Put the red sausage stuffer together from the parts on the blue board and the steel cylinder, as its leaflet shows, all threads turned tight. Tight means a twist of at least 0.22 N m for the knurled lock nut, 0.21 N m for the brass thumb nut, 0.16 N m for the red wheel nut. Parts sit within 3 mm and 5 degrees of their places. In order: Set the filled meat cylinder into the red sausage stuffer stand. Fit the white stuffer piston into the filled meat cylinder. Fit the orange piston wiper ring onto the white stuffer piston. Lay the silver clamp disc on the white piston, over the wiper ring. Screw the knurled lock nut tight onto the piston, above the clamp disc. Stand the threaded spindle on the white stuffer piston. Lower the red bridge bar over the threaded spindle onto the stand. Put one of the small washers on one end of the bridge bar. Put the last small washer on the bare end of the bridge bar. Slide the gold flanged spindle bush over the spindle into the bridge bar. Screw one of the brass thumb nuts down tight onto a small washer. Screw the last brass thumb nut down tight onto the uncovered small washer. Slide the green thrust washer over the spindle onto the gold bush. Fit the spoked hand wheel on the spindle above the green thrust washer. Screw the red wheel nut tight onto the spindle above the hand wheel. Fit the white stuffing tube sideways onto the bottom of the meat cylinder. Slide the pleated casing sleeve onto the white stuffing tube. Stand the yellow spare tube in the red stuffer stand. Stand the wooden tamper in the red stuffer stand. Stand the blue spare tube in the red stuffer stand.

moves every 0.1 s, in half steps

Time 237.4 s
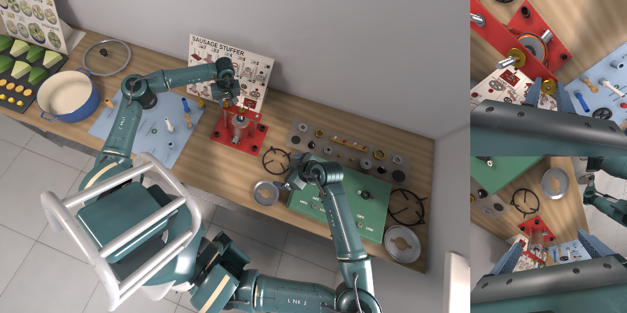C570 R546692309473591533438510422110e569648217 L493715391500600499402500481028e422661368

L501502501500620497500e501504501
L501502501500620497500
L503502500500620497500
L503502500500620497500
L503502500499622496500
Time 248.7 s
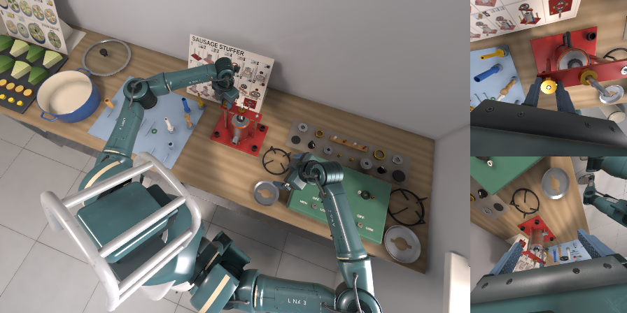C570 R546692309473591533438510422110e569648217 L493716391500600500570499429029e422666369

hold
L503500500500502500510
hold
hold
hold
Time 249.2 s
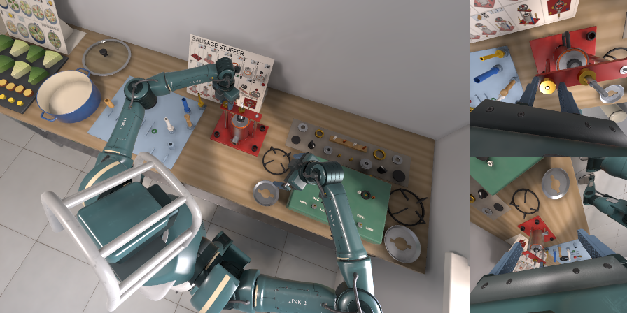C570 R546692309473591533438510422110e569648217 L494716391500600499569499428039e422666369

L499500501500492500500
L499500501500452500500
L500500500500410500500
L500500500500390500500
L500500500499388501500
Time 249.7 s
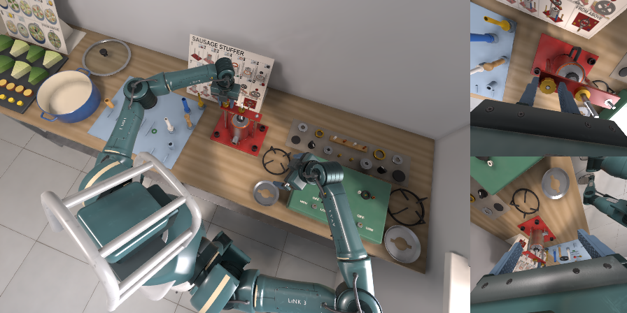C570 R546692309473591533438510422110e569648217 L493716391501600500599499484039e422665369

L499500499499386501500e499490499
L500500500499386501500
L500498500500386500500
L500500500500386500500
L500500500499386501500
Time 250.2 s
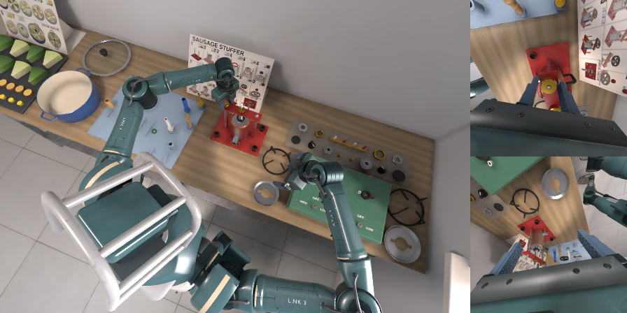C570 R546692309473591533438510422110e569648217 L493716391501600499571500571039e422664369

L500500500499394501461
L500500500500432500500
L500500500500474500500
hold
hold
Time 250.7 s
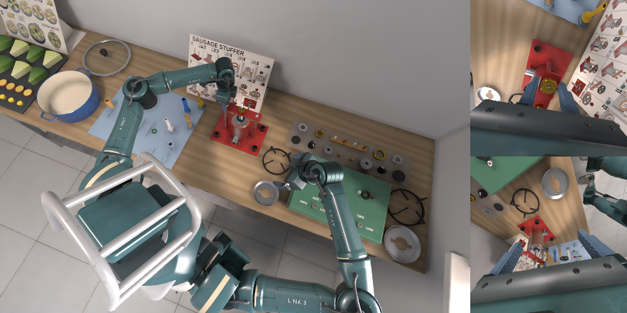C570 R546692309473591533438510422110e569648217 L493716391501600499527501596036e422664369

hold
hold
hold
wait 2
L500500500500546500500
L500500500501592499500
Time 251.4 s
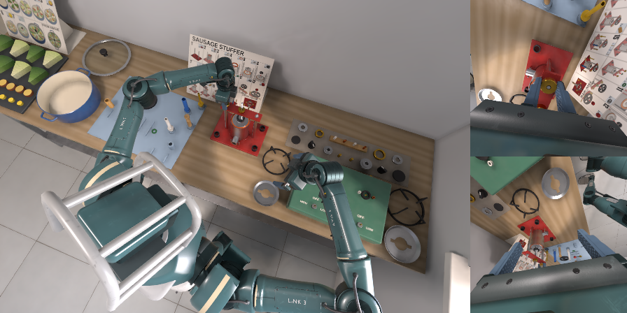C570 R546692309473591533438510422110e569648217 L493716391500600499538501592029e422664369

L500502500501614499500
L500502500500618500500
L500502500500618500500e499496499
L500502500500614500500
L501502501501616499500
